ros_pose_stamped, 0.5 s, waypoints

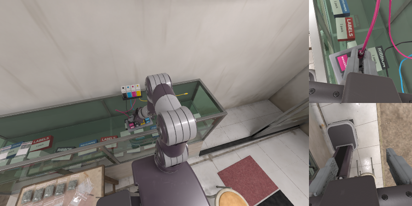R 275 -307 281, 0 0 -100, 0 -100 0, 94. L -81 528 84, -64 32 -70, 41 91 4, 11. Base. Head 74 51. Camera -39 73 789, 17 60 -78, 96 -28 0
right_pose: {position: {x: 0.2751, y: -0.3073, z: 0.2808}, orientation: {x: -1.000, y: 0.000, z: 0.000, w: 0.000}}
right_gripper: {position: 0.0940}
left_pose: {position: {x: -0.0814, y: 0.5283, z: 0.0844}, orientation: {x: -0.185, y: -0.904, z: -0.101, w: 0.372}}
left_gripper: {position: 0.0115}
base: {forward: 0.0000, left: 0.0000, turn_left: 0.000}
head: {pan: 1.291, tilt: 0.890}

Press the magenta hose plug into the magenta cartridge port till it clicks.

right_pose: {position: {x: 0.2750, y: -0.3079, z: 0.2805}, orientation: {x: -1.000, y: 0.000, z: 0.000, w: 0.000}}
left_pose: {position: {x: -0.0810, y: 0.5279, z: 0.0711}, orientation: {x: -0.186, y: -0.908, z: -0.096, w: 0.364}}
left_gripper: {position: 0.0000}
